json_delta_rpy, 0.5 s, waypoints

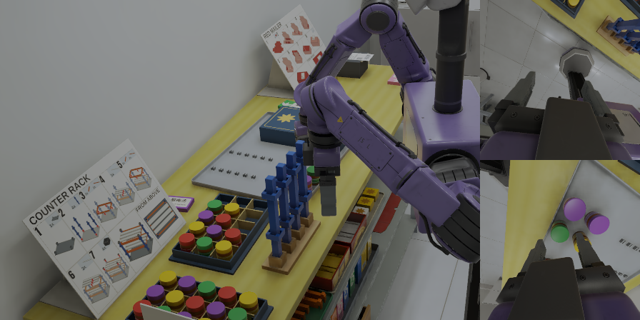R 379 -291 94, 0 0 -100, 97 22 0, 62. L 332 302 347, 0 0 -100, -1 -100 0, 94. Base. Camera 327 1344 1035, 15 -86 -49, -99 -11 -11

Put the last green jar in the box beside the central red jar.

{"right": {"position": {"x": 0.1, "y": 0.0, "z": -45.0}, "rotation": {"roll": -0.1, "pitch": 0.0, "yaw": -0.1}}, "left": {"position": {"x": 0.0, "y": -0.2, "z": 0.2}}}
